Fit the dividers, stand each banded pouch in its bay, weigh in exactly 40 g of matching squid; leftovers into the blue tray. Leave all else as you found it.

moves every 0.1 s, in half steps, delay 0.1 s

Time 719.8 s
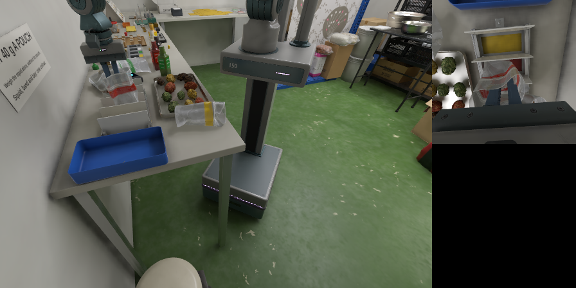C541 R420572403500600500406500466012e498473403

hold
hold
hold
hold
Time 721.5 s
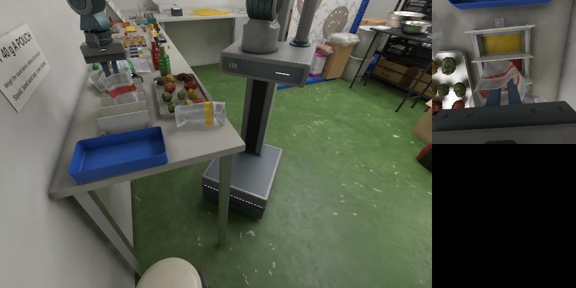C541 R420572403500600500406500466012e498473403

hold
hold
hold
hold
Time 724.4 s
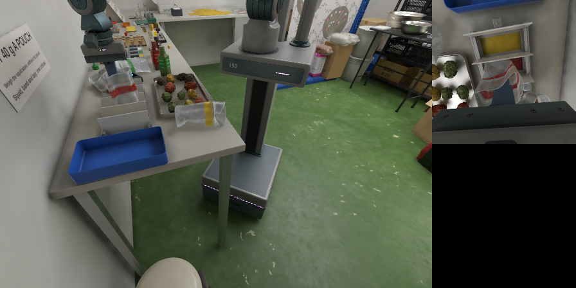C541 R420572403500600500403500476000e498473402

R505500504500540500500
R505500504500540500500
R504500506500540500500e509512488
R506500507500538500500
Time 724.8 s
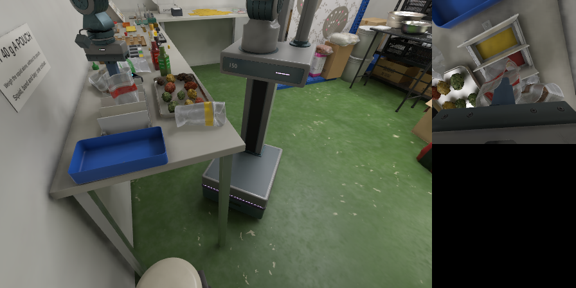C541 R421572404500600500400500504000e500474400

R505500504500538500500
R505500504500536500534
R503500503500522500500
R502500501500508500500
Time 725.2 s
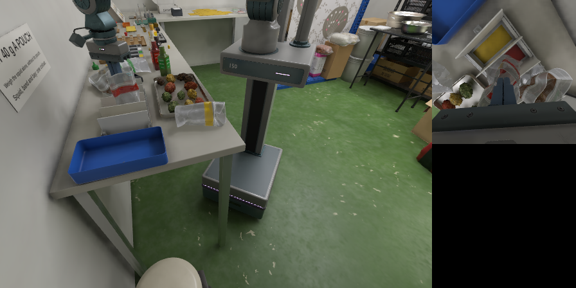C541 R422572405500600500405500531016e501476398

hold
R501502498502500501524
R500508494506500502500
R500512489511500504500
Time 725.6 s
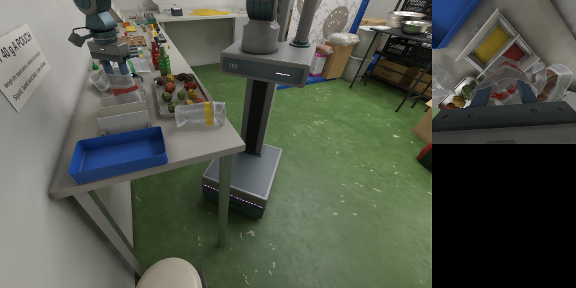C541 R422572405500600500406499534058e502476398

R501514485513500505500
R500512487513500505500
R501508492
R499504497504500501500
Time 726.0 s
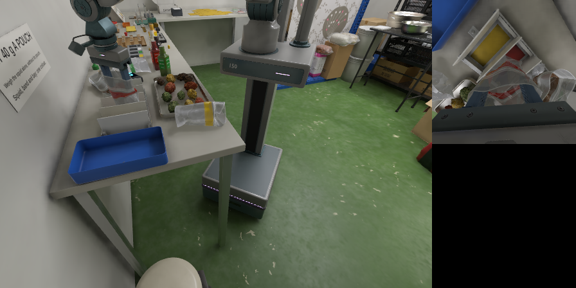C541 R423574403497600507406495534058e504480394

hold
hold
R500500500
hold
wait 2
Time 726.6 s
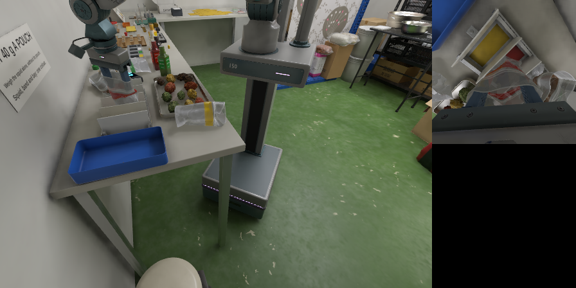C541 R422575403496599510406493534058e505481393

hold
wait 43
R497506501496500499507
R497510501492498497500
R495510502493484495500
